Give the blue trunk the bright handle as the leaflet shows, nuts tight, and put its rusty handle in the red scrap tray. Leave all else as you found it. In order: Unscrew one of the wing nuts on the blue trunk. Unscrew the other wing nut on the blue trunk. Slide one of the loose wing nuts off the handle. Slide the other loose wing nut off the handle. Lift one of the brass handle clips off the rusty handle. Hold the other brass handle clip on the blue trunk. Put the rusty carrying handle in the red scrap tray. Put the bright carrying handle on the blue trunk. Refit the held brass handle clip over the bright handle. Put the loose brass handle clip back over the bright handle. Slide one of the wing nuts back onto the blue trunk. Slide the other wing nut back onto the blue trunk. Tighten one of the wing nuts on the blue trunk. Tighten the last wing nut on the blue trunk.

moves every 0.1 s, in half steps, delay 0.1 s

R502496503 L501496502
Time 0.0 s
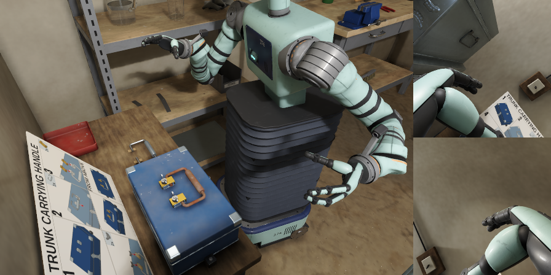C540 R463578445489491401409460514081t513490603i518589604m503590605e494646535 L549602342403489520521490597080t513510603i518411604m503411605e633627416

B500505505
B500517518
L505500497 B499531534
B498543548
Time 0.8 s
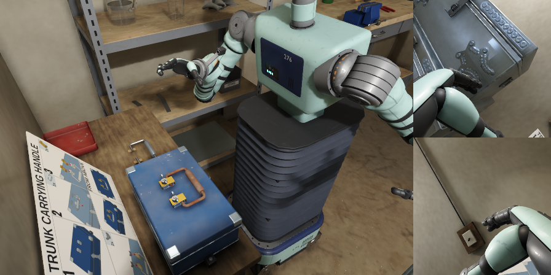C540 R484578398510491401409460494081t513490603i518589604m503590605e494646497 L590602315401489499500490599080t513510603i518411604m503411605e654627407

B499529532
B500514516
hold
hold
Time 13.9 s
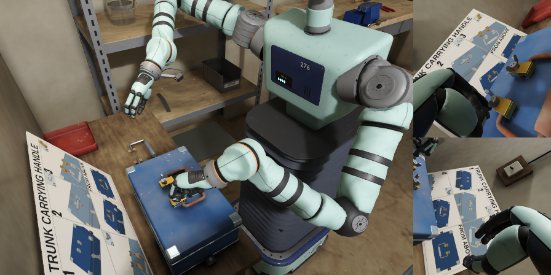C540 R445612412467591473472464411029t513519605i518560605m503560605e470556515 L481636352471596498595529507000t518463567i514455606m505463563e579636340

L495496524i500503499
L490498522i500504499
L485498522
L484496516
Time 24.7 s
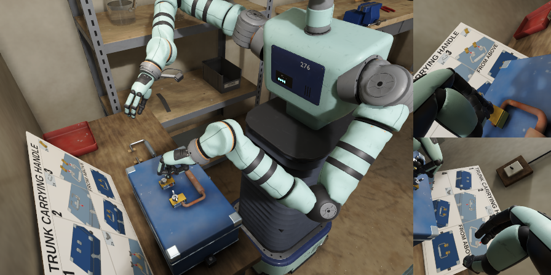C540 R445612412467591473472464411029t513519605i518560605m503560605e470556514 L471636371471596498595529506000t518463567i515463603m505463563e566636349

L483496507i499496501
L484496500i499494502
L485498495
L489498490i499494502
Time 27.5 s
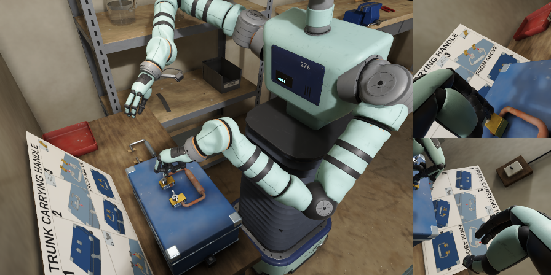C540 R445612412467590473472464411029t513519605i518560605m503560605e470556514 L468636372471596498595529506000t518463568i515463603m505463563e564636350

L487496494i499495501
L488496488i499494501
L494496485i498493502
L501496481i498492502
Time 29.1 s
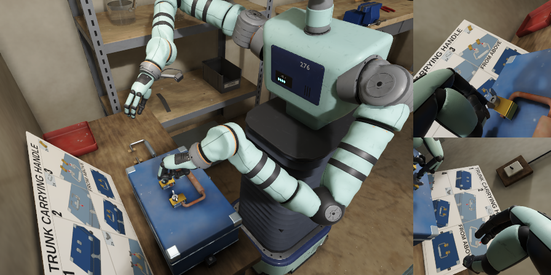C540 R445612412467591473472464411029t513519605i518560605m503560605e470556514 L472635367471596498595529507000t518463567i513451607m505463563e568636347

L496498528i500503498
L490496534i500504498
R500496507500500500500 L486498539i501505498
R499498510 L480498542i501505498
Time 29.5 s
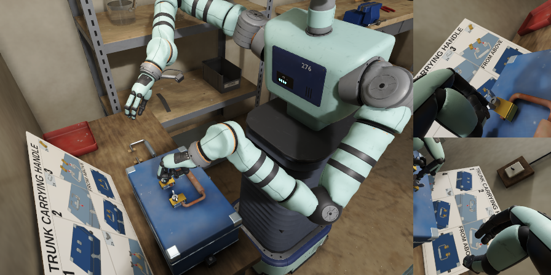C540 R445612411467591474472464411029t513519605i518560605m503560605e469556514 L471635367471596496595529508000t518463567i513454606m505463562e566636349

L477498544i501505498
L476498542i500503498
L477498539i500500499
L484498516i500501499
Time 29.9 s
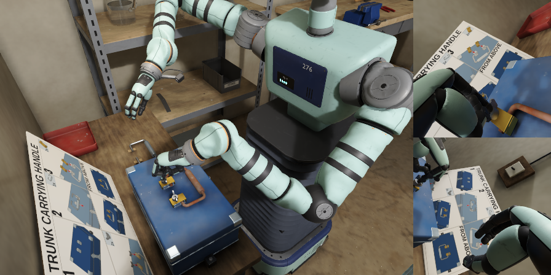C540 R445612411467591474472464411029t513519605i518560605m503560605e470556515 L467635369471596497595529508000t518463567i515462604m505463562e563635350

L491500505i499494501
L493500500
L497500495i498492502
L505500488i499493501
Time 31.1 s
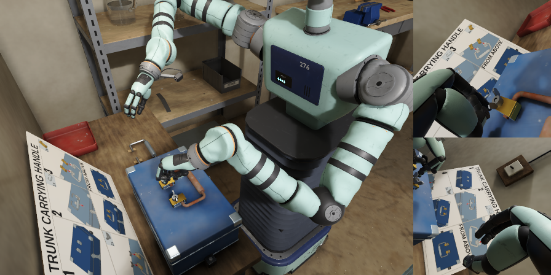C540 R444613412467591474472464411029t513519605i518560605m503560605e470556514 L471635366471596498595529506000t518463567i514456606m505463562e568635347

L507496519i500503499
L500498521i500502499
L494498522i500501499
L490496522i500500499
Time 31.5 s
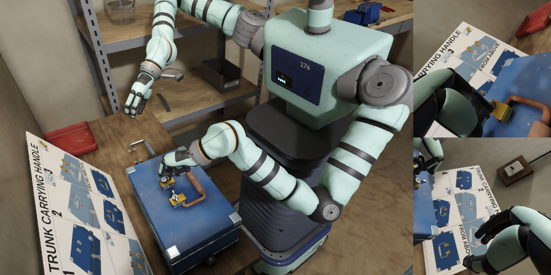C540 R445612412467591474472464411029t513519605i518560605m503560605e470556514 L472635369471596498595529507000t518463567i515461604m505463562e567636348

L486496520i500499499
L484496512i499496500
L482496506i499494501
L484496500i499493501
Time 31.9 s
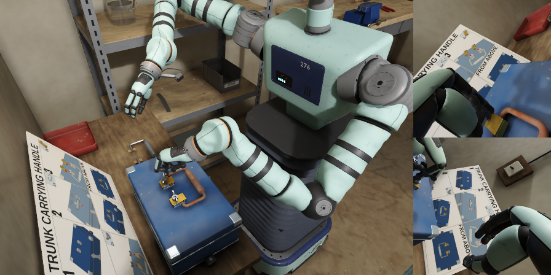C540 R445612412467591474472464411029t513519605i518560605m503560605e469556514 L468635373471596498595529506000t518463568i515463603m505463562e564636351

L487496494i499493502
L490496487i499492502
L494496482
L501498481i499494501
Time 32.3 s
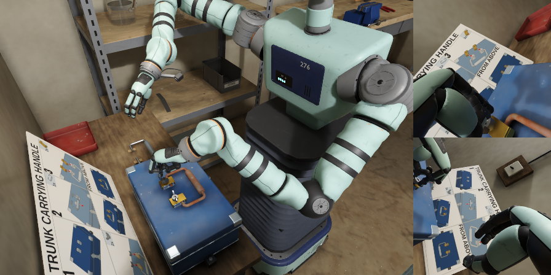C540 R445613412467591474472464411029t513519605i518560605m503560605e469556514 L466635372471596498595529506000t518463568i515462604m505463563e562634351

L506498478i499493501
L511498480i499494501
L516498479i499493501
L519498482i499494501
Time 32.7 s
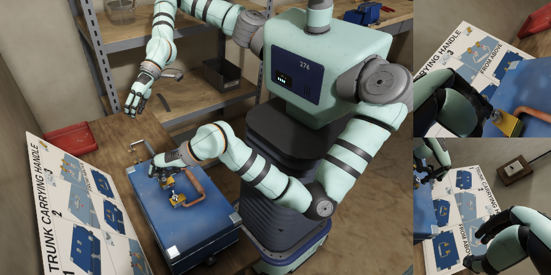C540 R445613413467591474472464411029t513519605i518560605m503560605e469556514 L466635368471596498595529506000t518463567i514459605m505463563e563634348

L521496488i499496500
L515496494i499498500
Li499499499
L506498499
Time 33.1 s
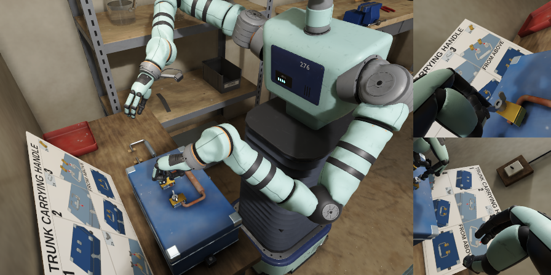C540 R445613412467591474472464411029t513519605i518560605m503560605e469556514 L469635365471596498595529506000t518463567i514455606m505463562e566634347

Li500500499
Li500500499
L512498500i500501499
L518498503i500501499
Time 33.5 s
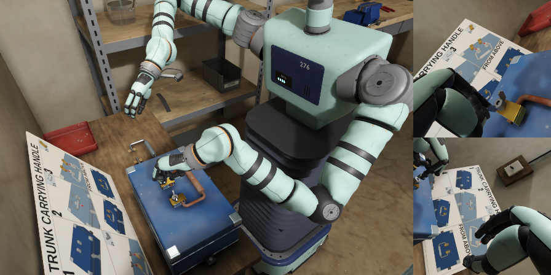C540 R445613412467591474472464411029t513519605i518560605m503560605e469556514 L469635365471596498595529506000t518463567i514455606m505463562e566634347

L520498507i500501499
L516498511i500501499
L512498516i500501499
L508498521i500501499
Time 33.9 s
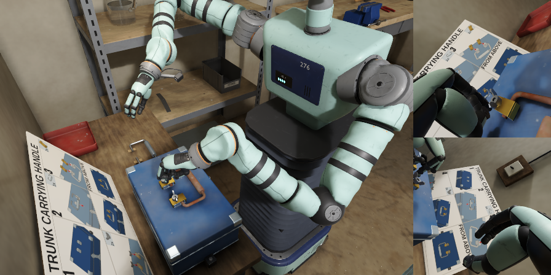C540 R445613412467591474472464411029t513519605i518560605m503560605e469556514 L472635366471596498595529507000t518463567i514456606m505463562e568636347

L501498522i500501499
L494496522i500500499
L490496522i500499499
L487496521
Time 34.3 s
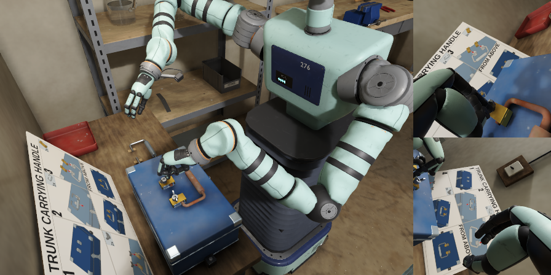C540 R445612412467591474472464411029t513519605i518560605m503560605e469556514 L471635370471596498595529507000t518463567i514460605m505463562e566636349

L485498514i499497500
L482498506i499496500
L485496497
L487496494i499494501
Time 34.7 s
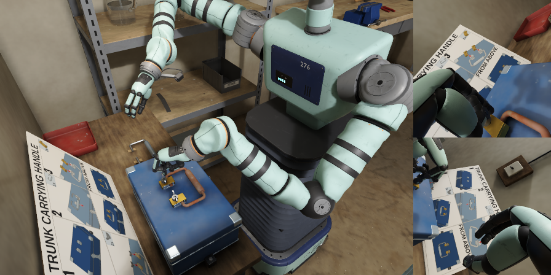C540 R445612413467591474472464411029t513519605i518560605m503560605e469556514 L467635373471596498595529506000t518463567i515463603m505463562e563635351

L491496489i499493501
L495498484i498493502
L502498480i498492502
L506498478i498491502
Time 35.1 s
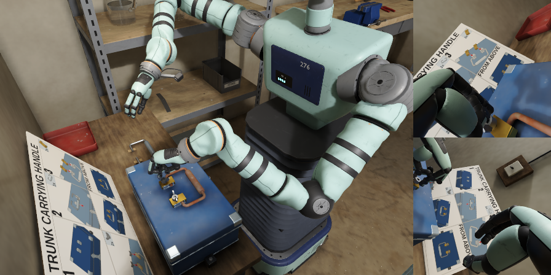C540 R445613413467591474472464411029t513519605i518560605m503560605e469556514 L465635370471596498595529506000t518463567i515461604m505463563e562634350

L507498480i498491502
L509498483i498491502
L511498487i499493501
L508494490i499495500
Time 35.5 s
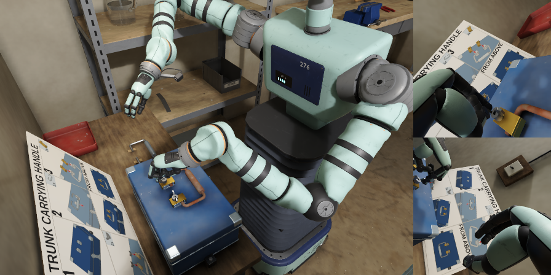C540 R445613412467591474472464411029t513519605i518560605m503560605e469556514 L466635367471596498595529506000t518463567i514455606m505463563e563634348

L506482494i499497500
L504472500i499497500
L504468502i499498500
L503468501i500501499
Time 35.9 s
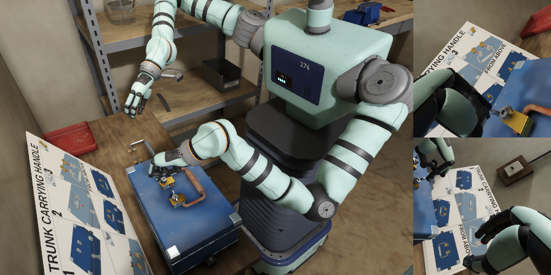C540 R445613412467591474472464411029t513519605i518560605m503560605e469556514 L467631366471596498595529506000t518463567i514455606m505463562e563633347

L503480501i501504499
L504492500
Li500501500
hold
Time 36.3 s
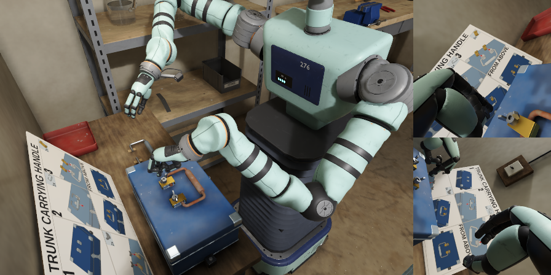C540 R445613412467591474472464411029t513519605i518560605m503560605e469556514 L467628366471596498595529506000t518463567i515459605m505463563e561631347

hold
Lt500500506i499493502m500500503
Lt498507525i500478504m499498517
Lt496527536i501463502m499480536
Lt496543528i504463498m500454537
Lt497538512i505477497m501456523
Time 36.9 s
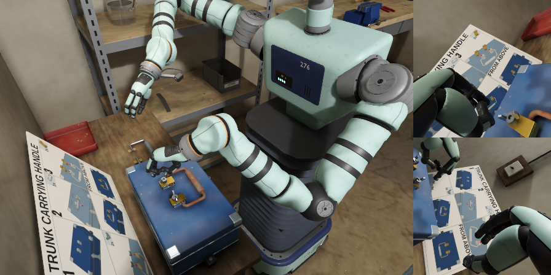C540 R445613412467591474472464411029t513519605i518560605m503560605e470556514 L467628366471596498595529506007t516470592i514438608m504460582e562631347

Lt499524501m501471507
Lt500511498i503490497m501485500
Lt500505499m500492500
hold
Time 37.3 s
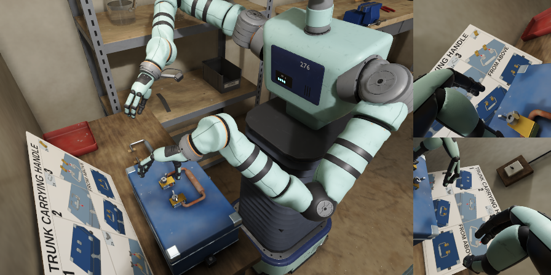C540 R445613412467591474472464411029t513519605i518560605m503560605e470556514 L467628366471596498595529506079t513508604i519418606m505415606e562631347

hold
L502496499500502500500t500498501i500499500
L503498501499510494500t500490501i500505500m500505499
L502500503498518489500t500485501i500511500m500511499
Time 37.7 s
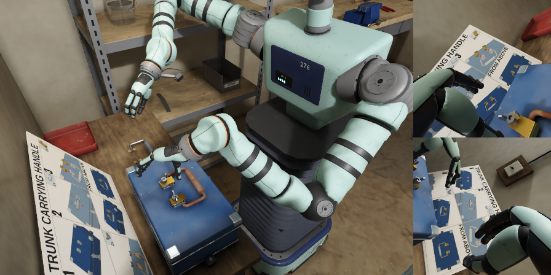C540 R445613412467591474472464411029t513519605i518560605m503560605e469556514 L467628366472596498596528505080t513509604i520414605m505411606e561631347

L503498505497522488500t500489501i500511500m500511500
L505498504497522488500t500492500i501510499m500513500
L504500502497524488500i501511500m500512501
L502500503497524488500t500498498i500512500m500512500
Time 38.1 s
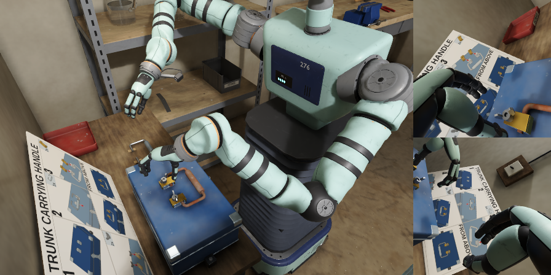C540 R445613412467591474472464411029t513519605i518560605m503560605e469556514 L467629367480598500597520490058t513495606i520426605m505424605e559627344

L503498505497522488500t500494499i500512500m500512500
L503500505497522488500t500489500i500505500m500511500
L503500505497522488500t500489500i500505500m500505500
L503498505499522487500t500496500i500501500m500501500
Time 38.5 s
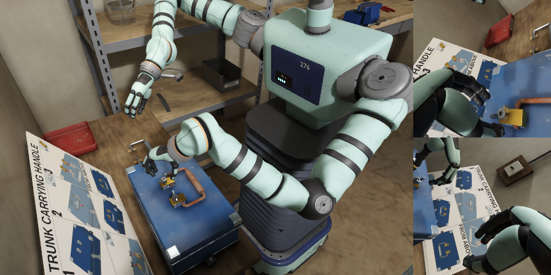C540 R445613412467591474472464411029t513519605i518560605m503560605e470556514 L468630368491600500595509470034t513487605i520440605m505440606e556622342

L505498504499524487500t500491499i499508499m500506498
L505498504498522489500t500499500i500501500m500502500
L504500502499512494500t500498500
Lt501486496i499505498m500505498
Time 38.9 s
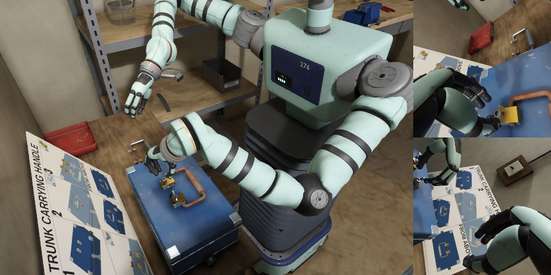C540 R445613412467591474472464411029t513519605i518560605m503560605e469556514 L468630369499600500590501456023t513481604i520445605m505444605e553617341

L502496499t500498500i500499500m500499500
hold
L503498501
L503508501
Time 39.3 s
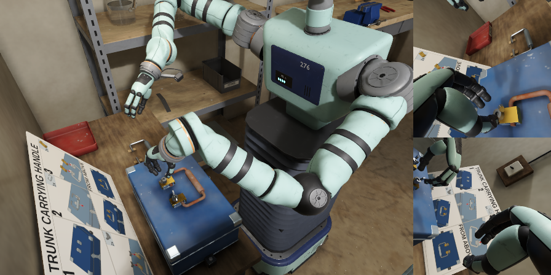C540 R445613412467591474472464411029t513519605i518560605m503560605e470556514 L468630369500600500589500455022t513478604i520443605m505443605e552617341

L503518498
L503522498500498500500
L502520499
L502510499
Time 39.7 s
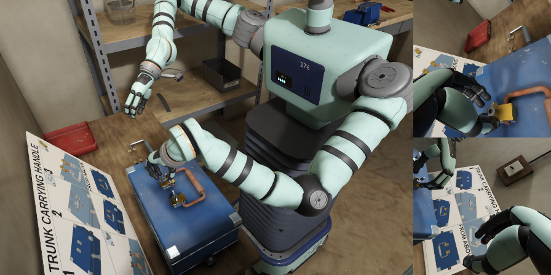C540 R445613412467591474472464411029t513519605i518560605m503560605e470556514 L468635369500600500590500455024t513479604i520442605m505443605e553619342

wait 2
Lt500498500i500502500m500503500
Lt500495500i500504500m500505500
Li500504500
Lt500496500i500505500m500505500
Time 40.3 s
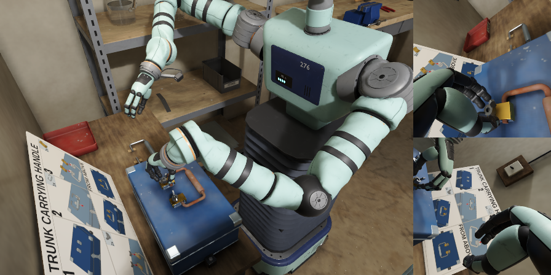C540 R445613412467591474472464411029t513519605i518560605m503560605e470556514 L468636369500600500590500456020t513477604i520444605m505445605e553620342

Lt500496500i500505500m500505500
Lt500496500i500505500m500505500
Lt500501500i500505500m500505500
Li500505500m500500499
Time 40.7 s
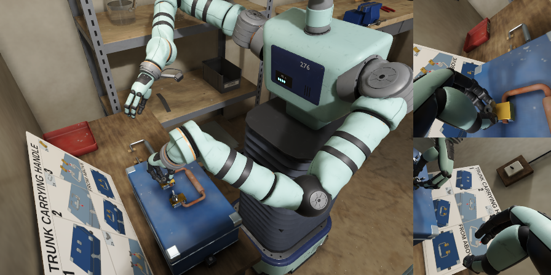C540 R445613412467591474472464411029t513519605i518560605m503560605e470556514 L468636369500600500590500456011t513473605i520449605m505450605e553620342

Lt500496499i500501499m500502499
L504498500t500491498i499502498m500503498
L504496500t500493499i499501499m500503499
L504488500t500495499
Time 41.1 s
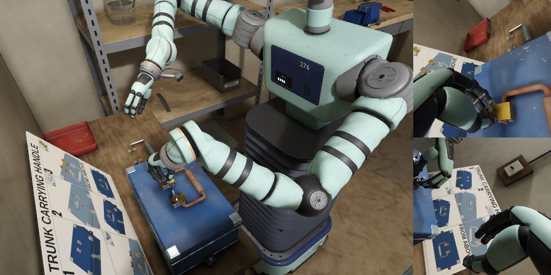C540 R445613412467591474472464411029t513519605i518560605m503560605e470556514 L468636369500600500590500456009t513473604i520451605m505451605e554620342

L503478501500498500500
L496476505500492500500i500503499
L491482508498486501500t500495499m500503499
L481490511499478503500t500496499i500502500
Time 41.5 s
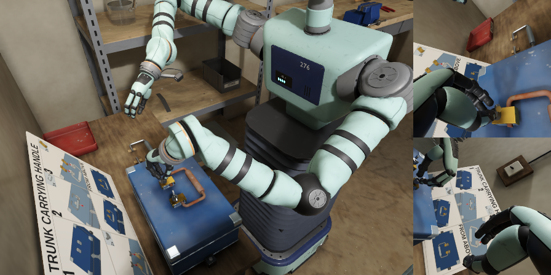C540 R445612412467591474472464411029t513519605i518560605m503560605e470556515 L467633370500600500591500460003t513469604i520453605m505454604e552618342

L475498517501470502500t500501501i500500501m500500501
L473502518500468500500t500499501i500503501m500503501
L473500518500468500500i500504500
L473500518501466502500t500496500i500505499m500503500
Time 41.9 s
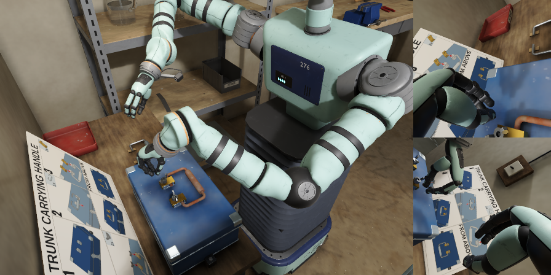C540 R445613412467591474472464411029t513519605i518560605m503560605e470556514 L461633373500600500598500481000t513467604i520454606m505456605e548617346

L477500516499468503500t500499500i500502500m500501500e480490521
L489498509t500495498i499503499m500503499e487490510
L499498503500496500500t500493498i499504499e497496502
Lt500495499i499503499
